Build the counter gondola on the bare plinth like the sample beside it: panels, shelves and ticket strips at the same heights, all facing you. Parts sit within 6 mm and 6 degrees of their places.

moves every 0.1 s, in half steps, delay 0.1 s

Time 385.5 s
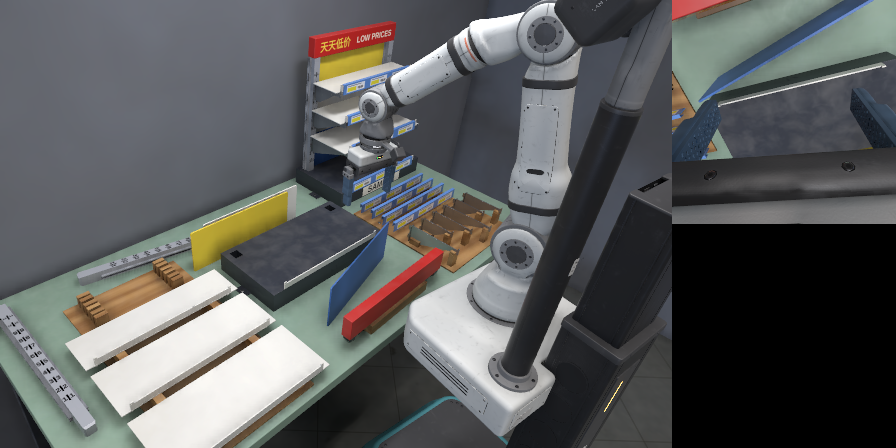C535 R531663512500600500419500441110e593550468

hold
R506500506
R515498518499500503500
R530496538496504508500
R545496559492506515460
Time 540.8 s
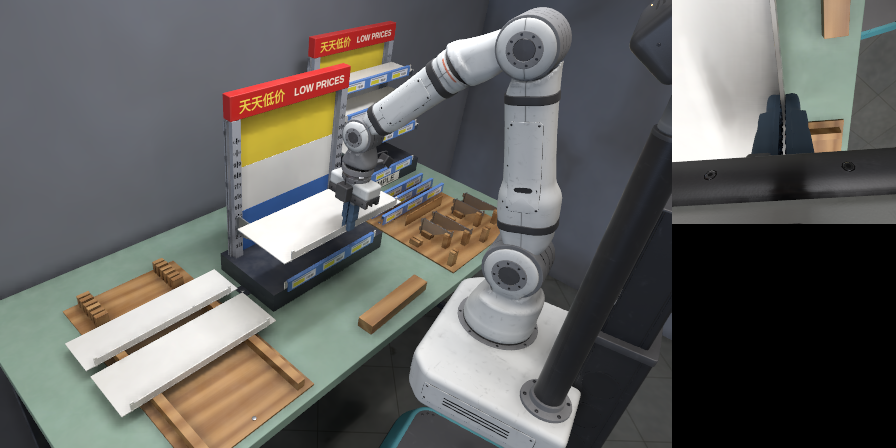C535 R522674500495600496571501430003e580555461

R478534615504500501500
R466538598
R467532570
R471524546
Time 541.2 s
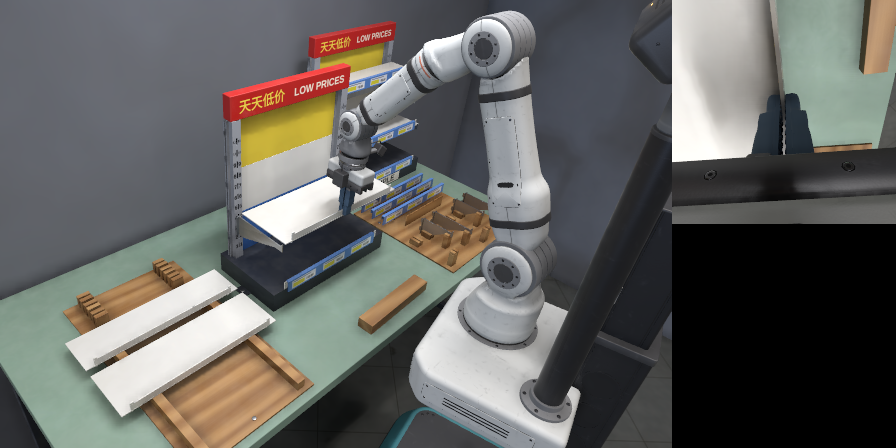C535 R518681521496600497571501430003e569561475

R484512522
hold
hold
hold
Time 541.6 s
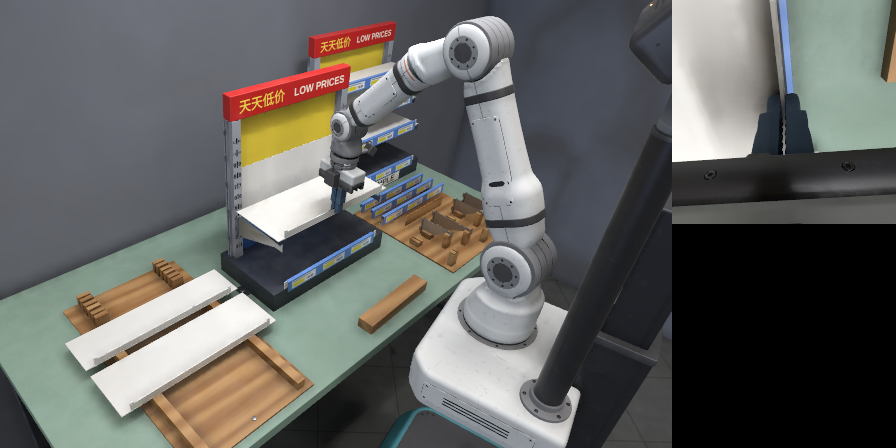C535 R515684526495600497571501430003e567563478

R499500503
R495502504501498504500
R494504506
R492508507
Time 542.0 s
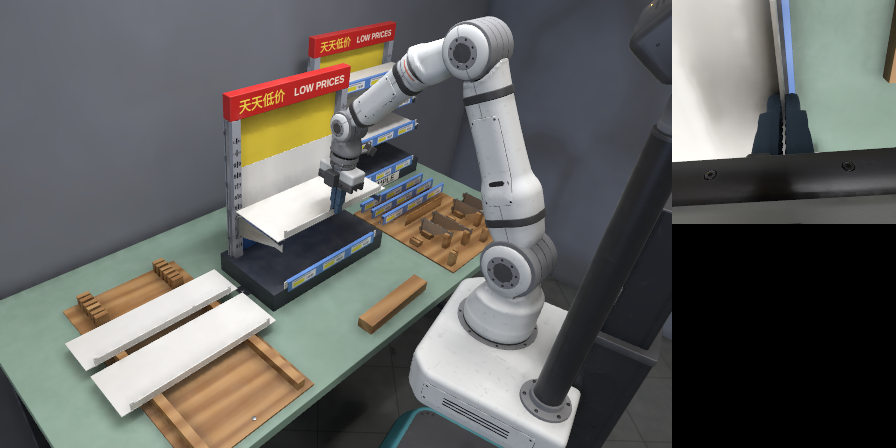C535 R514684526494600497572502431003e567563478

R492512507503500501500
R493514504
R497516503
R500518500
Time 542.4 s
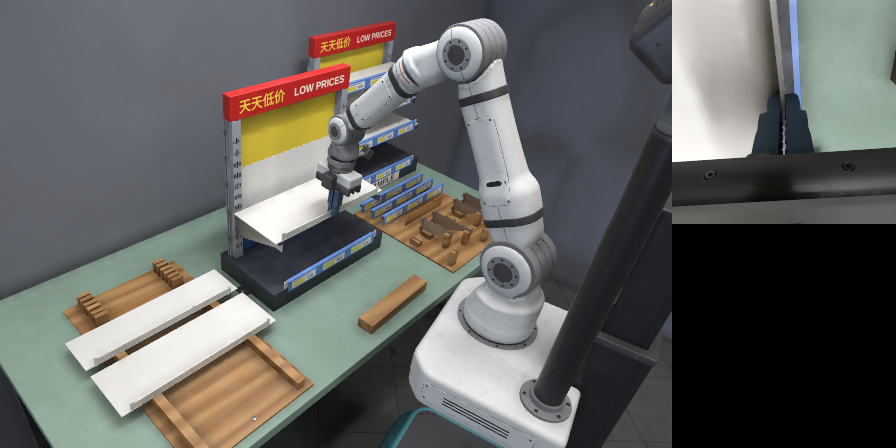C535 R513688527494600498572503431003e565565480

R500514500
R500508500
hold
hold
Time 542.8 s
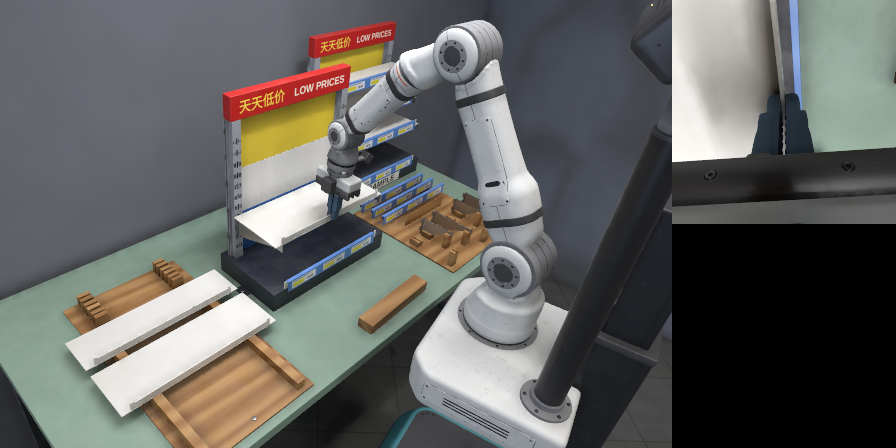C535 R513690527494600498572503431003e564565481

hold
R500504500500500500521
hold
hold
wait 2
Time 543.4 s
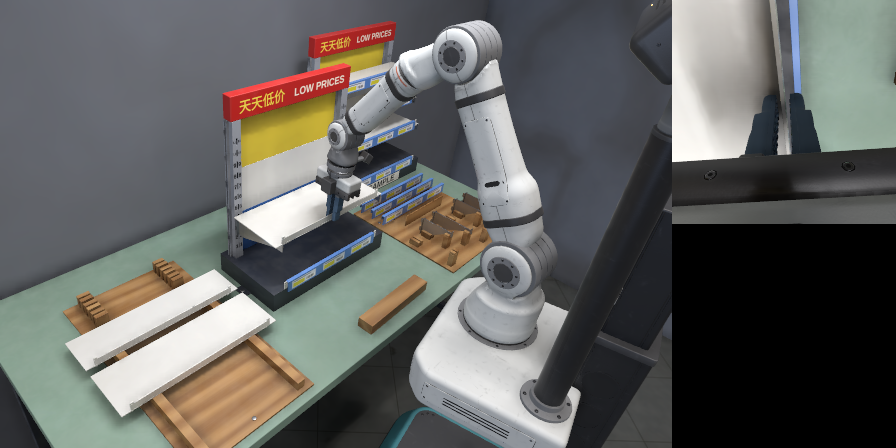C535 R513690527494600498572502431019e563566481

hold
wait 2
R500490500
R503480501
R510464511
